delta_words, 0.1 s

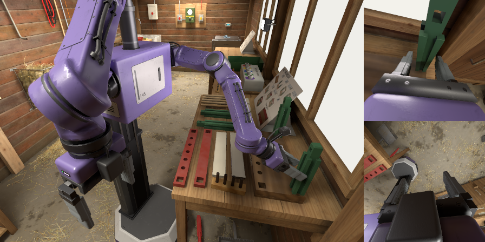R -144 311 232, 0 100 0, -48 0 -88, 94. L 388 493 467, 85 50 -18, -20 0 -98, 58. Base. Camera 638, -1 53 85, 100 2 0

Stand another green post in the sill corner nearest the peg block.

R right 0 L left 29 up 23 away 7 tipaway 0 B500500500
